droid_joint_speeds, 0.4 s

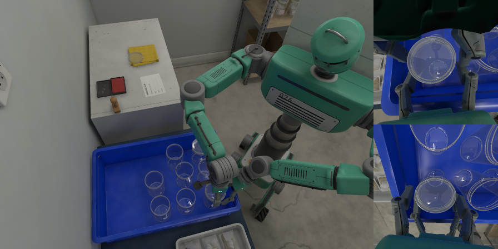R joints 90 18 94 77 -91 -94 -70, 581 -100 137, 0 0 -100, -78 -63 0, 89. L joints 111 2 56 96 62 37 -100, 561 -87 110, 53 -38 -76, -59 -81 0, 83. Torso joints 233. Base. Camera 896 -27 1044, -45 -33 -83, -61 79 2

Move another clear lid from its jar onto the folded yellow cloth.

[0.00, 0.00, 0.00, 0.00, 0.00, 0.00, 0.00, 0.24, -0.13, -0.10, -0.03, -0.23, 0.02, -0.06, -0.08, 0.29, 0.004, 0.000, 0.000, 0.000]
